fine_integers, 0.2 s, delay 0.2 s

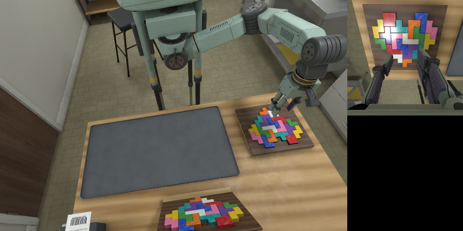R 611 335 136, 0 -1 -100, -2 -100 1, 50. Base. Camera 942 -56 704, -56 0 -83, 14 98 -10
61069,33484,13622,31336,-291,-38,4971,0,0,0

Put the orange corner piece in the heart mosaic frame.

64205,33416,15695,31433,-299,-21,9009,-15,5,0
